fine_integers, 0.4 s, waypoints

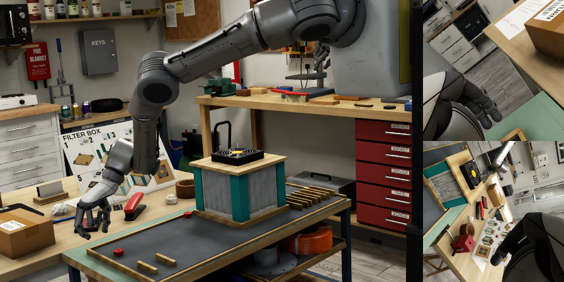R 625 -522 432, 57 1 -82, 5 100 5, 25, tips 14 22 134, 16 80 135, 7 47 80, -11 43 71. L 687 475 71, 1 1 -100, -4 -100 -1, 40, tips 14 -22 134, 26 -79 135, 7 -79 135, -11 -44 71. Base. Camera -637 1192 617, 73 -65 -21, -68 -73 -7
62463,-52183,43173,787,25361,393,2500,1387,2215,13448,1624,7974,13500,665,4696,7977,-1069,4316,7092,68713,47470,7123,-31330,624,-84,3983,1399,-2250,13373,2582,-7852,13535,685,-7853,13541,-1068,-4363,7131,0,0,0

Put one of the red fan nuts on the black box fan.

62443,-52146,43195,789,25370,393,2514,1395,2215,13452,1618,7932,13497,659,4710,8002,-1085,4354,7020,67153,47107,7156,-30323,7863,-93,4001,1412,-2228,13375,2534,-7913,13531,702,-7873,13576,-1066,-4363,7140,10,-2,1
